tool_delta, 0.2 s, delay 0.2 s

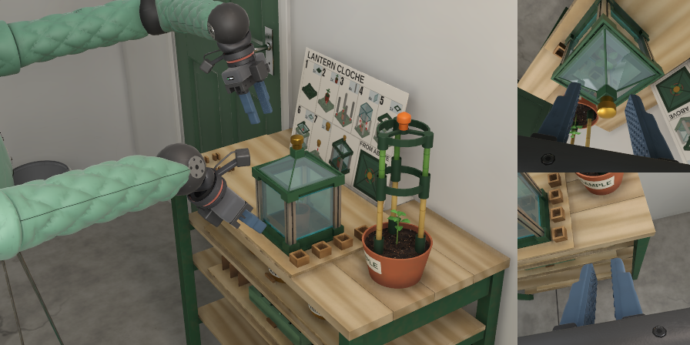R -35 734 1181, 57 74 35, 52 0 -86, 16. L -22 663 1523, 29 95 -10, 50 -6 86, 45. Base. Camera 970, -2 47 88, 100 4 0

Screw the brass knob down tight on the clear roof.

R500500500500500500500 L558482478493473484500 B500500500
